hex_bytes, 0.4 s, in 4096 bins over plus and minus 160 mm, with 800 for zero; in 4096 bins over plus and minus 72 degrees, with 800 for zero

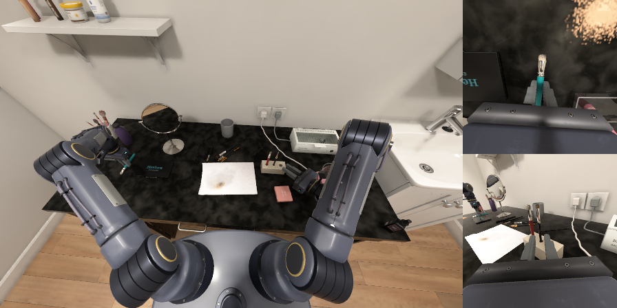R 262 616 397, -65 12 75, 76 0 65, 18. L -570 696 474, 0 100 0, -99 0 15, 13. Head 0 52. Camera 710, 0 79 62, 100 0 0

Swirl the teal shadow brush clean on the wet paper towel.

9E478681A8197D87F6A617F67B36D48157F2806FFF800800
